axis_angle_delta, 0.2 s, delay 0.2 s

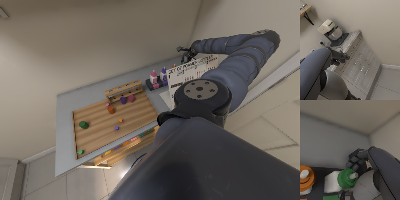R 286 -796 127, -1 1 -100, 53 -85 -1, 50, tips 15 14 124, 24 79 126, 6 79 125, -10 40 66, -21 39 60. L 429 420 316, 32 11 -94, -88 -32 -34, 96, tips 15 12 123, 21 -106 124, 4 -106 125, -13 -107 122, -28 -104 102. Base. Head -54 55. Camera 92 -58 633, 34 -46 -82, -81 -59 0

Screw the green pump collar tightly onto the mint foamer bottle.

right position: -0.1 -0.3 0.1; rotation: -0.01 -0.01 1.00 24.7; gripper: 5.1; thumb: 0.0 0.0 0.0; index: 0.0 0.0 0.0; middle: 0.0 0.0 0.0; ring: 0.0 0.0 0.0; little: 0.0 0.0 0.0
left position: 0.0 0.0 0.0
base: 0.0 0.0 0.0
head: 0.1 0.0
